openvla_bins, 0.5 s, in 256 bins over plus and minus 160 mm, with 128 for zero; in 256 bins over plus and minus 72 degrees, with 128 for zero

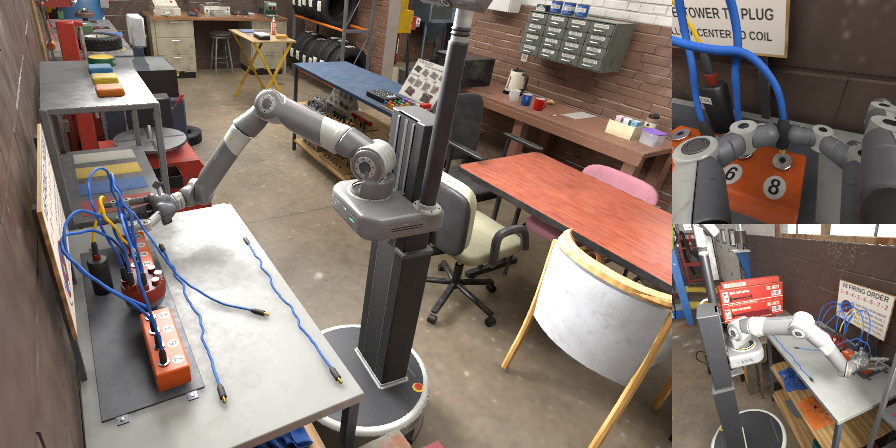R -680 1 1473, -72 42 -55, -69 -40 61, 8, tips 0 -17 157, 30 104 173, 0 14 159, -30 95 176. Base. Camera 904, 7 -86 -50

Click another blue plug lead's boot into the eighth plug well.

127 136 133 127 128 128 0 128 128 128 128 128 128 128 128 128 128 128 128 128 128 128
